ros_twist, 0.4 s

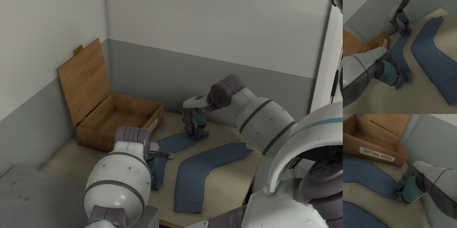R 623 -470 822, 5 -2 -100, 94 -34 5, 8, tips 21 39 153, 30 65 155, 6 70 155. L 617 -185 822, 0 -1 -100, -43 90 -1, 0, tips 21 -47 154, 30 -66 156, 6 -66 155. Base. Camera 8 703 1772, 43 -71 -55, -85 -52 1

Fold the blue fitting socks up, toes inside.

right_twist: {linear: {x: 0.000, y: 0.000, z: 0.000}, angular: {x: 0.00, y: 0.00, z: 0.00}}
right_gripper: {position: 0.003}
right_thumb: {thumb_x: 0.000, thumb_y: 0.000, thumb_z: 0.000}
right_index: {index_x: 0.000, index_y: -0.006, index_z: -0.001}
right_middle: {middle_x: 0.000, middle_y: -0.018, middle_z: -0.001}
left_twist: {linear: {x: 0.000, y: -0.003, z: 0.000}, angular: {x: 0.00, y: 0.00, z: 0.00}}
left_gripper: {position: 0.000}
left_thumb: {thumb_x: 0.004, thumb_y: -0.044, thumb_z: -0.016}
left_index: {index_x: -0.002, index_y: 0.033, index_z: -0.013}
left_middle: {middle_x: 0.001, middle_y: 0.015, middle_z: -0.006}
cmd_vel: {linear: {x: 0.000, y: 0.000}, angular: {z: 0.000}}
